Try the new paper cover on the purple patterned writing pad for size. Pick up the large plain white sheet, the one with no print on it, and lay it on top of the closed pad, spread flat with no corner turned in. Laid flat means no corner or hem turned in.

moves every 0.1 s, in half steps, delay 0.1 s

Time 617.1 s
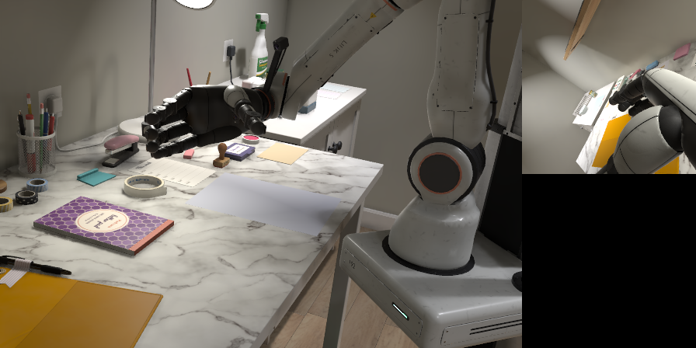C520 R484562480500503400400505500136t521485675i530648677m506649678r482650673l460647646e582491511

hold
R504504511504500498500
R509512529511502499500
R514518550520504499500
R517524566527504497500
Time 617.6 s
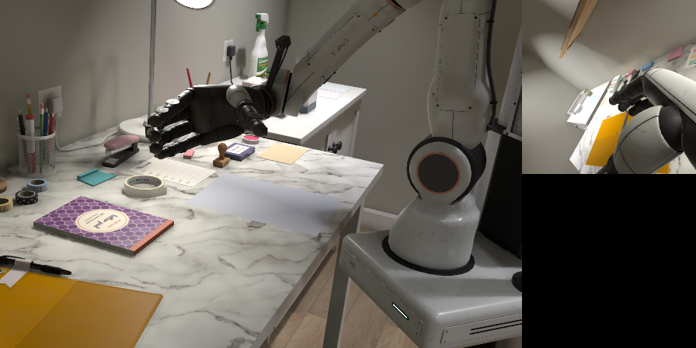C520 R485564485499509400400505502136t521485675i530648677m506649678r482650673l460647646e583491511

R520530574534504495500
R519530575537504495500
R519530575537504495500
R520530574537504495500
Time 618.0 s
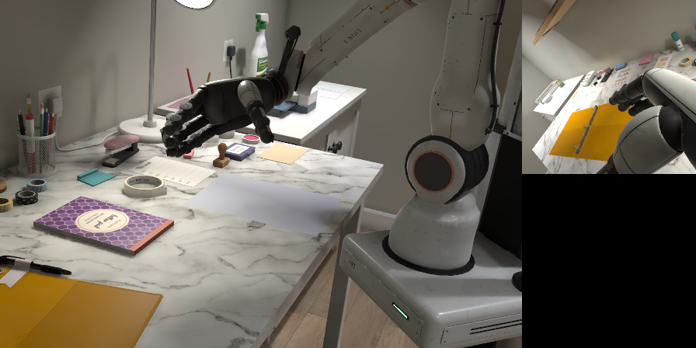C520 R489572501495533406401508508136t521484675i530648677m506649678r482650673l460647646e587490509

R520528568537504495500
R518528567539504495500
R518528567539504495500
R517528566537504495500
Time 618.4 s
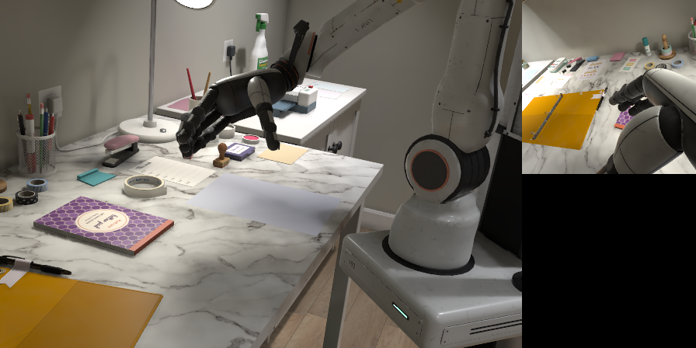C520 R494581519493560420402509515136t521484675i530648677m506649678r482650673l460647646e592490505

R517530566539504495500
R517530563539504495500
R517528563539506495500
R517528563539506495500
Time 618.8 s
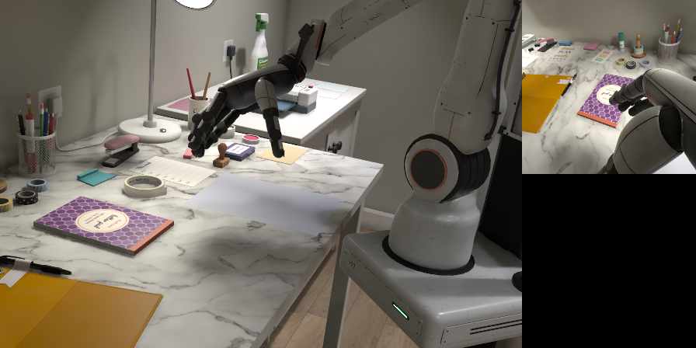C520 R497588532493577437403508521136t521484675i530648677m506649678r482650673l460647646e594490502

R518530564538504493500
R517532566537504495500
R517534566538506496500
R517536563539506495500
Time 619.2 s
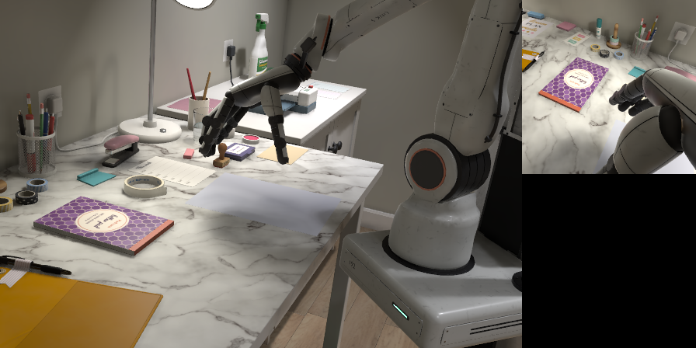C520 R501597550494593463404504528136t521484675i530648677m506649678r482650673l460647646e597491499

R517542563539506495500
R515550564539504495500
R515560556538504493500
R513564546534504495500
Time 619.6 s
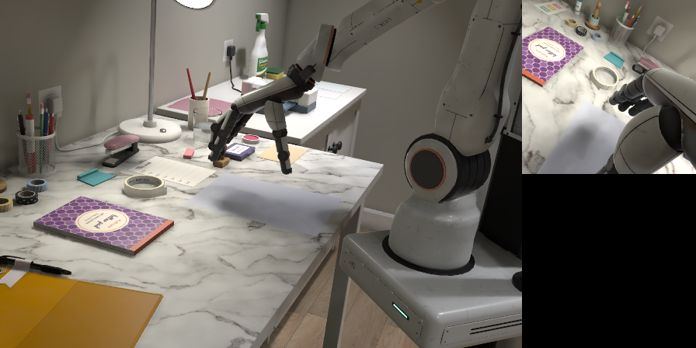C520 R504608565497599489405500532136t521484675i530649677m506649678r482650673l460647646e597491500

R509564535527504497500
R509560524
R505550512
R503540505503500500500
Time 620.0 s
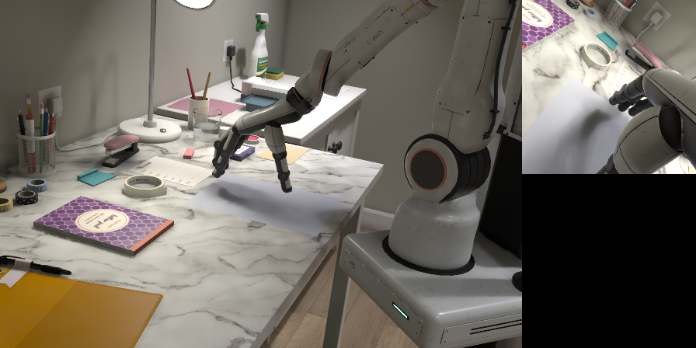C520 R506621571498600500406498534136t521484675i530648677m506649678r482650673l460647646e591490506

R501522501
hold
hold
R500500497
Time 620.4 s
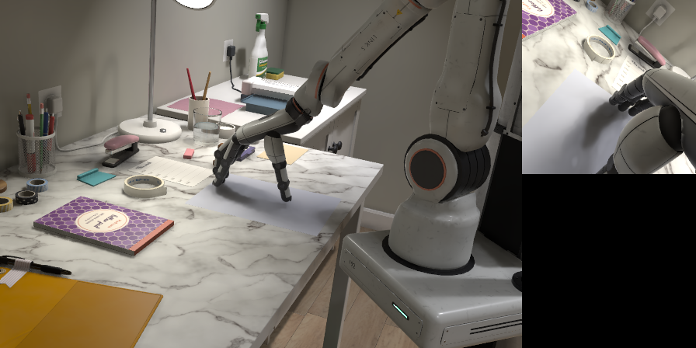C520 R506624572498600501406498534136t521484675i530648677m506649678r482650673l460647646e590490508

hold
R500502500
R497506500
R496512499
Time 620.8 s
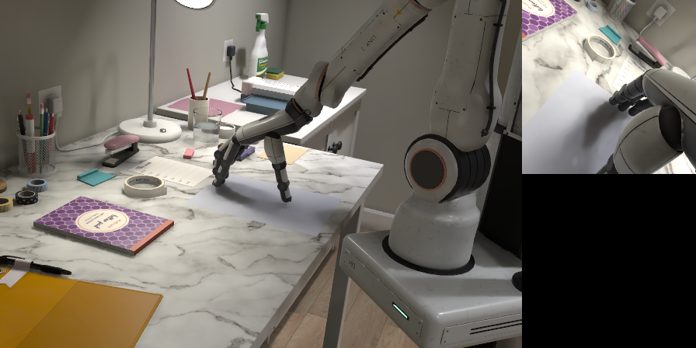C520 R506624571498600501406498534136t521484675i530649677m506649678r482650673l460647646e589490508

R497514497
R500512497
R501508499
R501508499500500497500
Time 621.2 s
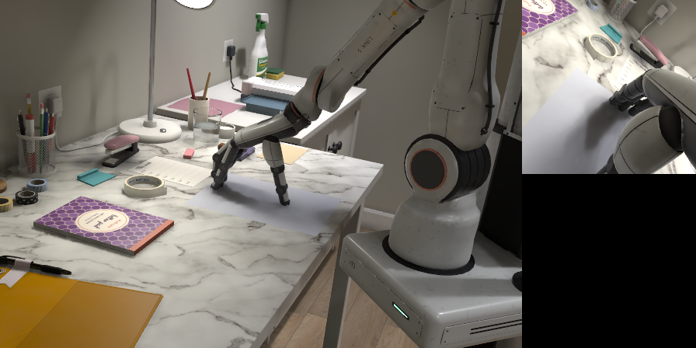C520 R505626571498600501406497534136t521484675i530648677m506649678r482650673l460647646e588490510

hold
R501506499
R501504499
hold
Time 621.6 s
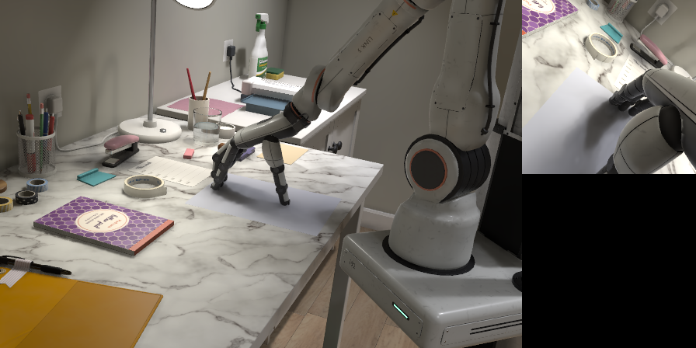C520 R505626571498600501406498534136t521484675i530648677m506649678r482650673l460647646e588490509

hold
hold
R501506499m500501501
Rt500501500
R501508499
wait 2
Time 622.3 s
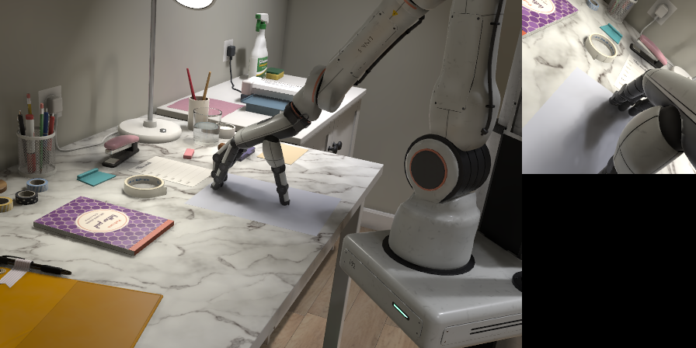C520 R505626571498600501406497534136t521484675i530649677m506649678r482650673l460647646e588490509

hold
Rt500510502i500497501m500497500r500497500l500498501
Rt500516502i500492501m500491500r500491500l500494503
Rt500518502i500489501m500488500r500488500l500492504
Rt500504501i500488500m500487500r500488500
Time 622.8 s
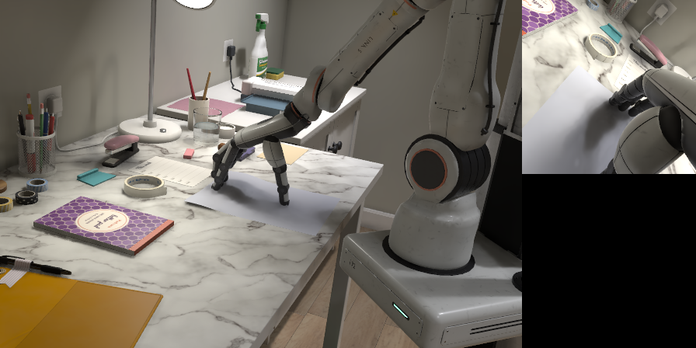C520 R505626571498600501406498534133t521491676i530642678m506647677r482644673l460643648e588490510

Ri500489500m500487501r500488500
Ri500488500m500487501r500488500l500497502
Ri500495500m500487501r500495500l500497502
Ri500496500m500488501r500496500l501496502
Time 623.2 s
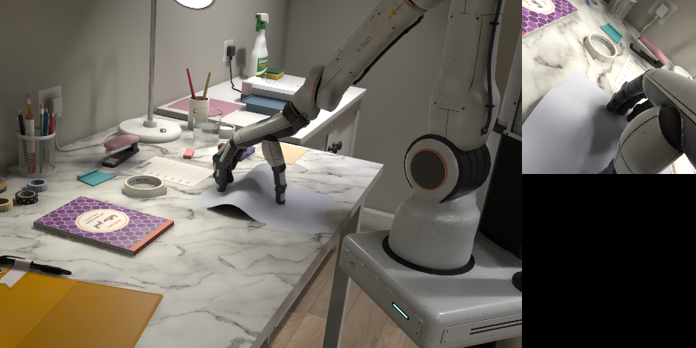C520 R505626572498600501406498534120t521492676i530630678m506637677r482630673l460638650e588490510

Rt501509501i500498500m500499500r500499500l501492503
Rt501521502i500492500m500498500
Rt501532502i500487500m500495500r500499500l500495502
Rt501532501i500485500m500492500r500498500l500497501
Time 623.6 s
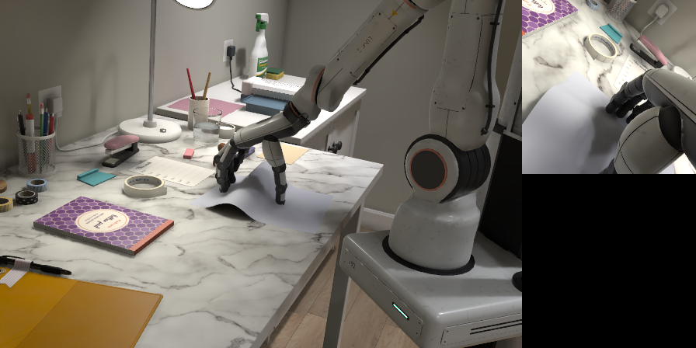C520 R505626571498600501406498534110t521497677i530625678m506632677r482627673l461630654e588490510

Rt502529500i500486500m500492500r500496500l500496501
Rt502526499i500487500m500492500r500493500l500493501
Rt502518498i500488499m500493500r500491500l500492500
Rt502511499m500493500r500489500l500490500
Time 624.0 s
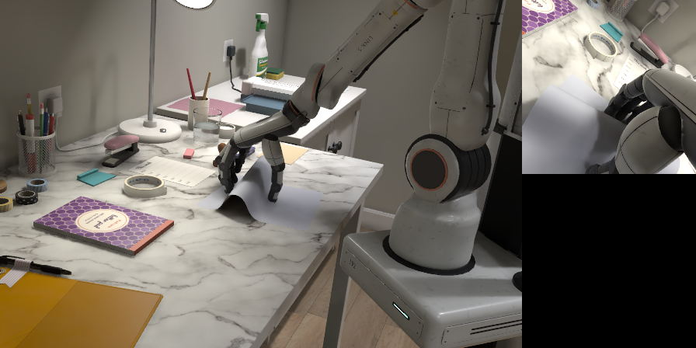C520 R506625572500600500406500534082t520516678i530615678m506622677r482623673l461625655e588490510

Rt501507499i500491499m500493500r500488500l500489500
Rt501504499i500494500m500494500r500490500l500491500
R501510496t501508499i500493500m500494500r500493500l500493500
R501508496t501510499i500493500m500495500r500496500l500496500
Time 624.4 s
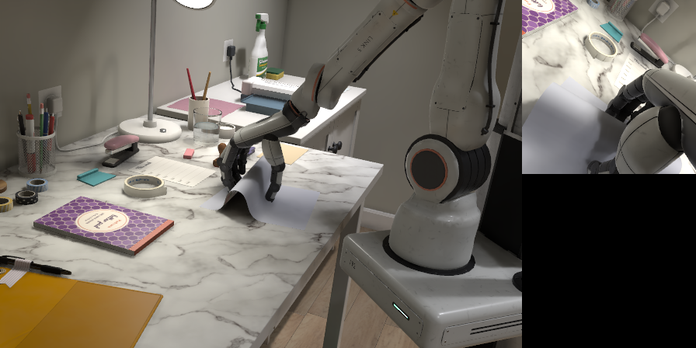C520 R505626572500600500406499534070t521520676i530607677m506614677r482608673l461611655e588490510

R501506496t501511500i500492500m500495500r500496500l500497500
R501500499t501510500i500492500m500495500r500496500l500496500
R501488499t501510499i500492499m500495500r500495500l500495500
R500472500t501508499i500493499m500494500r500494500l500494500
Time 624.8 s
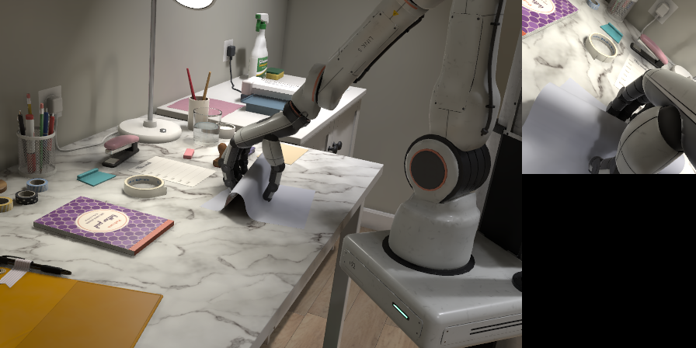C520 R506625571499600501406499534052t521530676i530599678m506607677r483602673l461605655e589490509

R499448499t500503500m500495500r500494500l500494500
R496428499t500499500i500497500r500495500l500495500
R494416498t500498501m500498501r500496500l500496500
R493408496500500500500i500499501r500497500l500497500
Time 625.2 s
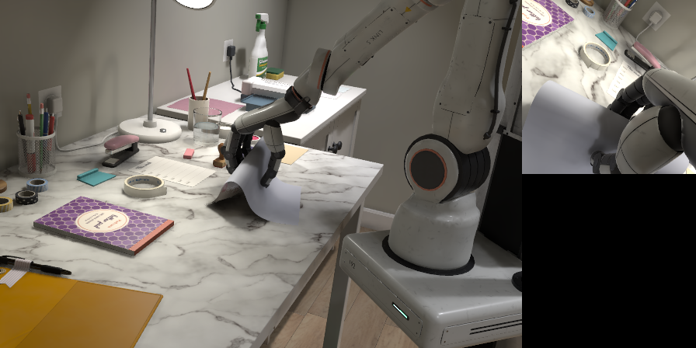C520 R505613571499600501406498534043t522533676i530594677m506601677r483595673l461598655e597491500

R488410492t500499500m500499500l500497500
R482414490i500499500m500498499r500497500l500497500
R481432488i500498500m500498500l500497500
R482454487
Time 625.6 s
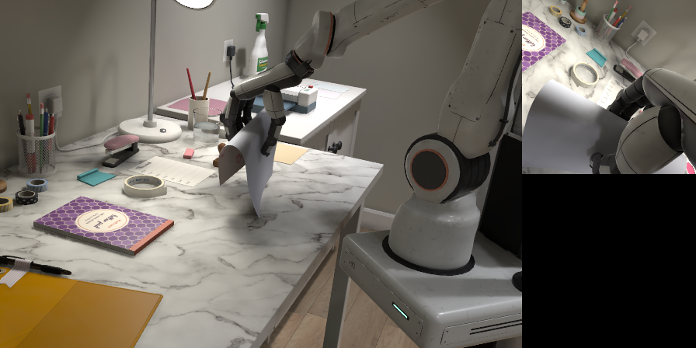C520 R503596569498600501406498534044t522531676i530593678m506600678r483593673l461595655e602492494

R485474490
Rt500500501
Rm500499500r500499500
R500500500
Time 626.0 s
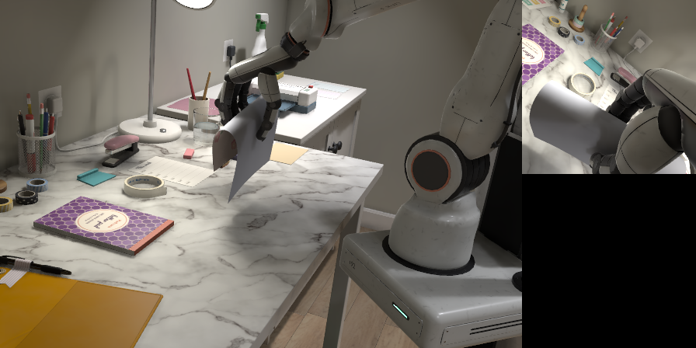C520 R500589567499600501406499534043t522531676i530592678m506599678r483591673l461593655e604492493

Rt500501500i500499500m500498500r500498500l500499500
Rt500502500l500498500
hold
Ri500499500m500499500r500499500
